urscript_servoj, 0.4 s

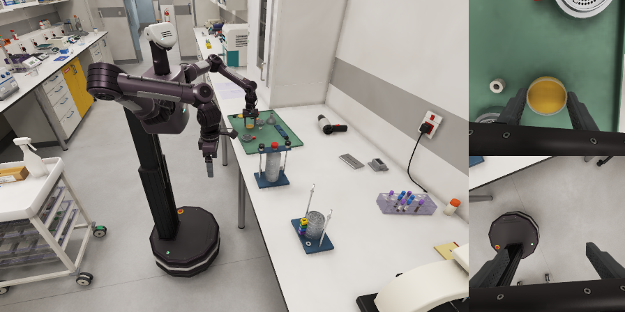R joints 15 134 -9 131 -66 37 130, 324 -377 314, 0 0 -100, 0 -100 0, 110. L joints 96 63 -125 82 -60 6 25, 473 440 42, 0 0 -100, -100 -8 0, 56. Torso joints 860. Base. Camera 458 -1117 901, -5 81 -59, 100 6 -1
servoj([0.2638, 2.3302, -0.1497, 2.2882, -1.1560, 0.6451, 2.2650]) # right
rq_move(0) # right
servoj([1.6700, 1.1003, -2.1829, 1.4388, -1.0517, 0.1084, 0.4318]) # left
rq_move(125) # left
set_torso([0.860])
set_base([0.000, 0.000, 0.0000])

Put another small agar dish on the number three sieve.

servoj([0.2617, 2.3301, -0.1490, 2.2868, -1.1555, 0.6449, 2.2646]) # right
servoj([1.8173, 1.1229, -2.1026, 1.5381, -1.2599, 0.1131, 0.4749]) # left
rq_move(134) # left
set_base([0.000, 0.000, -0.0001])
